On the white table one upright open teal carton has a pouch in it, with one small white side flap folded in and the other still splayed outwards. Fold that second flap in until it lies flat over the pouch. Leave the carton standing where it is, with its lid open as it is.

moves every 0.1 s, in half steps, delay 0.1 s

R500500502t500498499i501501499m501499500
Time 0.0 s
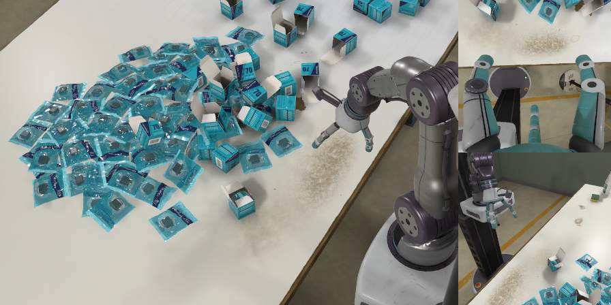C549 R548818534483593533588500548119t500431623i559534623m441534623e580731475

Rt500487493i511506494m506496501
Rt500478486i519511487m520489505
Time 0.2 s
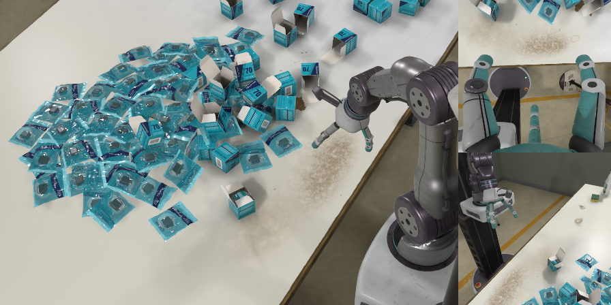C549 R548818534483593533588500548119t500431623i559534623m441534623e580731475

Rm522487504
Ri511506491m522487503
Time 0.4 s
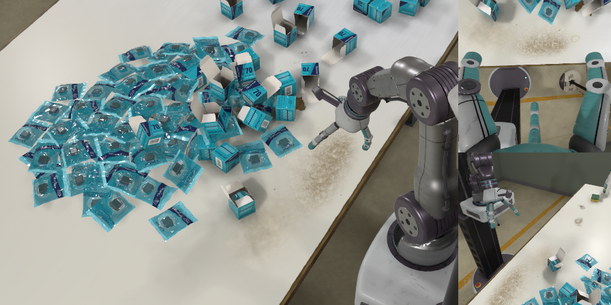C549 R548818534483593533588500548119t500416614i571541616m451528626e580731475

Rm522487499
Rm519489497
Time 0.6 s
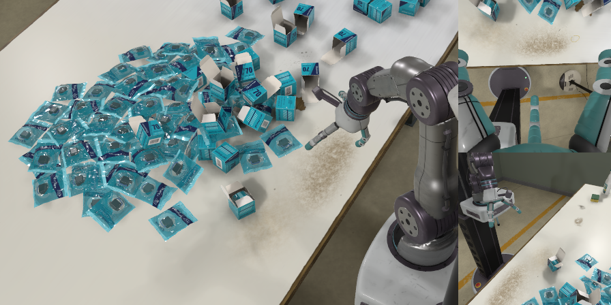C549 R548818534483593533588500548119t500410610i577545611m464521628e580731475

Rm515491496
Rm510494496
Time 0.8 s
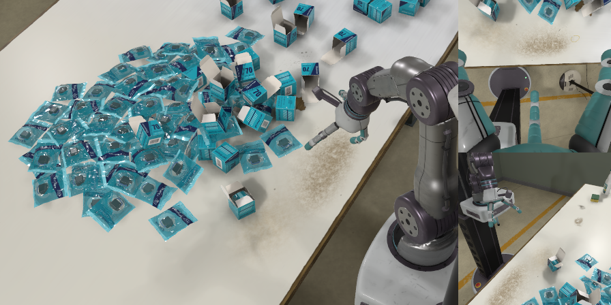C549 R548818534483593533588500548119t500409609i578545610m476514626e580731475

Rm505497498
hold
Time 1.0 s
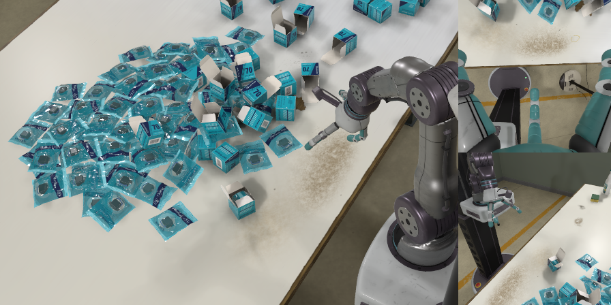C549 R548818534483593533588500548119t500409609i578545610m482510624e580731475

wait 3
R502500502
hold
hold
R497502504500498500500
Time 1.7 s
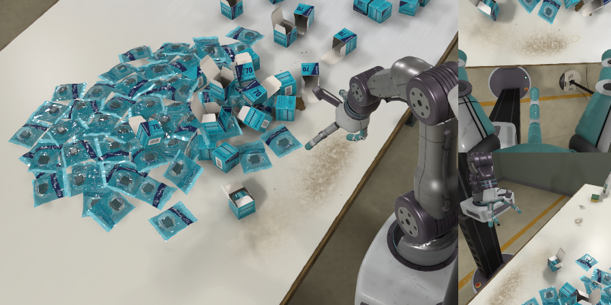C549 R548818534483593533588500548119t500409609i579545610m483510623e580731475

R483514508500488498500
R466526514503474494500
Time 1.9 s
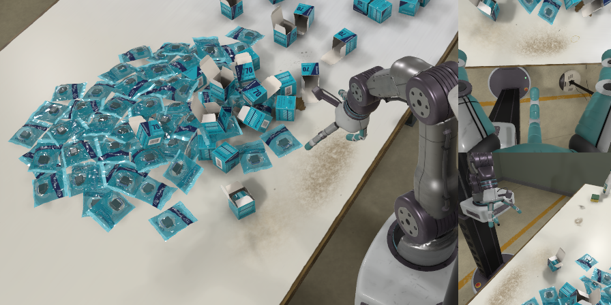C549 R548818534482593533587499549119t500409609i579545610m483510623e580731475

R447540521505460491500
R434548526508452489500
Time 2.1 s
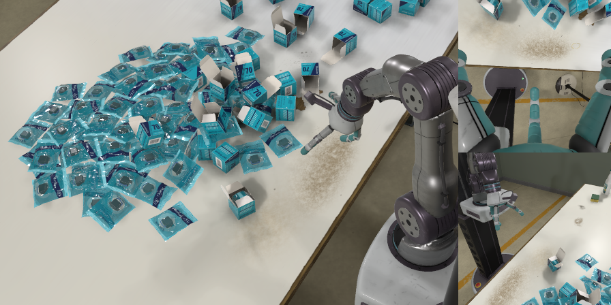C549 R543822536481593532581496559119t500409609i579545610m483510623e577731479

R428554525509448489500
R426556523509448489500
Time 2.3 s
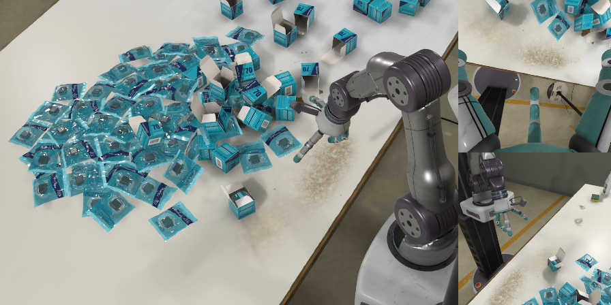C549 R538826538480593531572492569119t500409609i579545610m483510623e572733485

R426556523509450491500
R428556523509452491500
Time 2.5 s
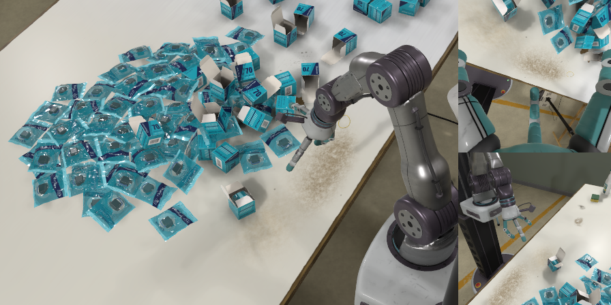C549 R528834541478593529552486584119t500409609i579545610m483510623e566737492

R428556523509452491500
R431556521511452491500
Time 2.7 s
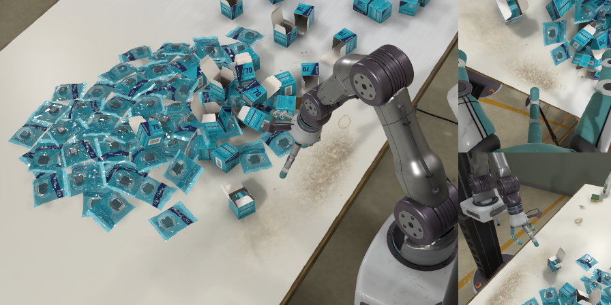C549 R521840544477593528536481591119t500409609i579545610m483510623e559741498

R431558519511454491500
R433558519511454491500
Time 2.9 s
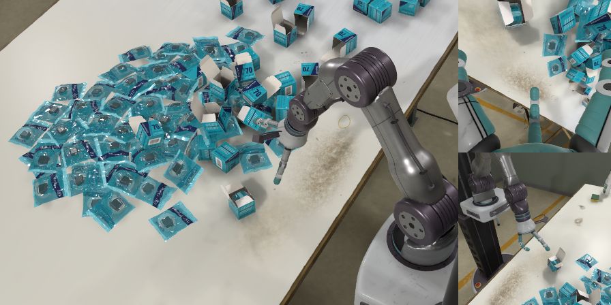C549 R514846546475593528519476595119t500409609i579545610m483510623e553747502

R435560520511456491500
R435562518511456491500
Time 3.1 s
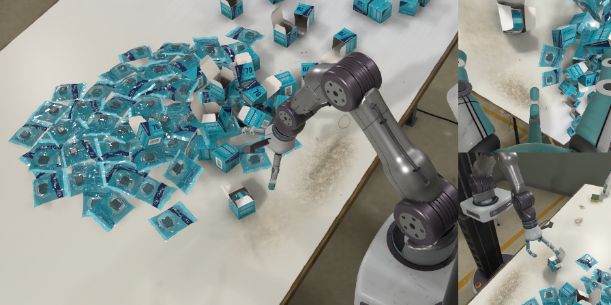C549 R506853548474593527502472596119t500409609i579545610m483510623e547753506

R438566514511456491500
R444564511511458491500
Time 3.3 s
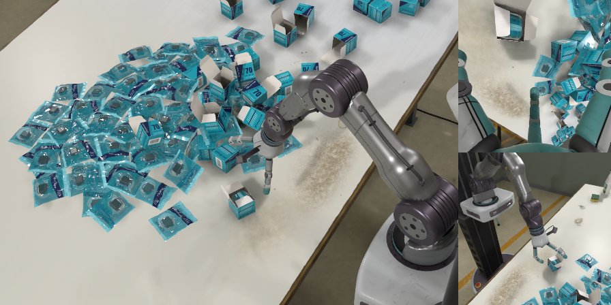C549 R501858550474593527490470595119t500409609i579545610m483510623e542760509

R459554505509466493500
R472540498506476497500
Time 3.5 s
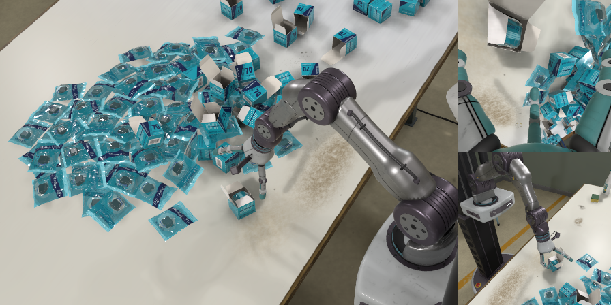C549 R494867551473593526471467590119t500409609i579545610m483510623e537767511

R486520496504486499500
hold
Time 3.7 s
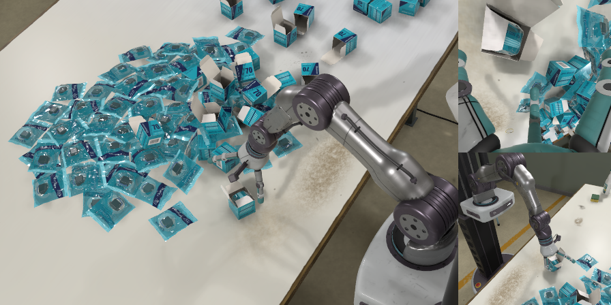C549 R491870551472593525464465587119t500409609i579545610m483510623e535772512

hold
hold
hold
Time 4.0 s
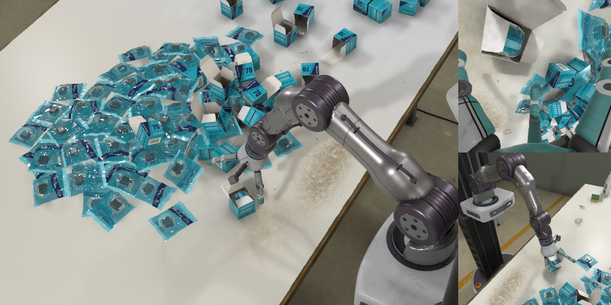C549 R491871551472593525463465586119t500409609i579545610m483510623e534773512

hold
hold
R504498499
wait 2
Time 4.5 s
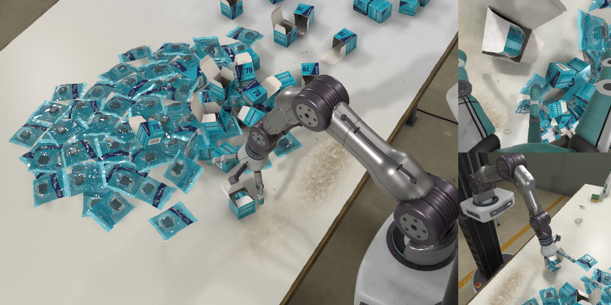C549 R491870550472593525463465586119t500409609i579545610m483510623e534772512

R502498500
hold
R499506496500498500500
R489522489498496498500
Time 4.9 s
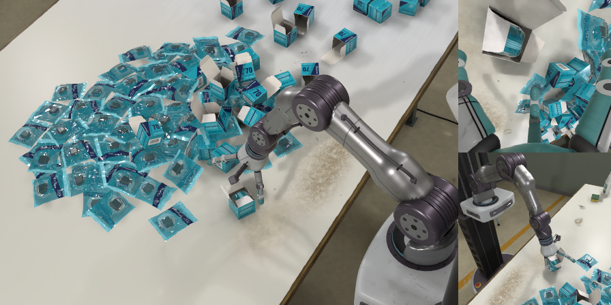C549 R491871550472593525463465586119t500409609i579545610m483510623e534772512

R484530484497494496500
R482530484497492496500
